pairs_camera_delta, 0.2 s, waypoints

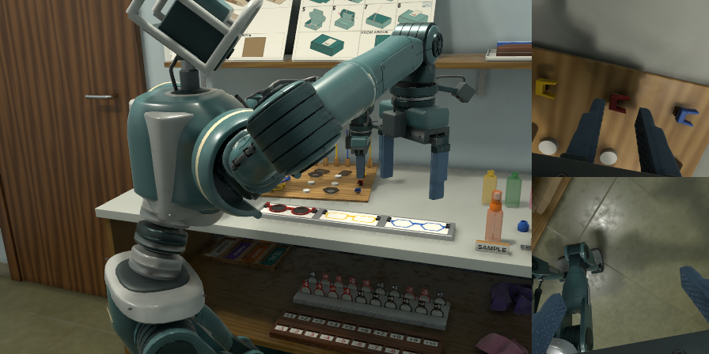R 227 5 846, 5 95 31, 42 26 -87, 110. L 292 -14 1651, 5 95 30, -27 30 -91, 31. Base. Camera 1365, -5 -95 -31

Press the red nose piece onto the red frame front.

R: position x=+0 y=+0 z=+1 rotation rx=+0.0 ry=-0.3 rz=+0.0 | L: position x=+1 y=+15 z=+5 rotation rx=+0.2 ry=+0.0 rz=-0.1 | base forward=+0 left=+0 turn_left=+0.0
